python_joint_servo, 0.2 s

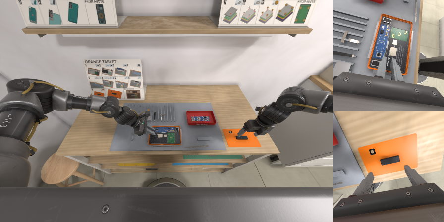R joints 98 66 -124 109 -64 -5 -50, 415 -470 80, 0 0 -100, 1 -100 0, 86. L joints 81 34 -118 109 -27 -4 -114, 448 88 52, 1 -58 -81, -100 -1 0, 14. Torso joints 781. Base. Head 0 52. Camera 126 2 669, 61 0 -79, 0 -100 0
right.servo_j([1.703, 1.150, -2.163, 1.897, -1.108, -0.095, -0.871])
right.gripper.move(0.086)
left.servo_j([1.421, 0.591, -2.064, 1.900, -0.463, -0.075, -1.984])
left.gripper.move(0.014)
torso.move(0.781)
base.move(0.000, 0.000, 0.000)
head.move(0.000, 0.908)

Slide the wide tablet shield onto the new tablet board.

right.servo_j([1.701, 1.150, -2.164, 1.892, -1.106, -0.094, -0.875])
left.servo_j([1.303, 0.737, -2.029, 1.896, -0.260, 0.071, -2.164])
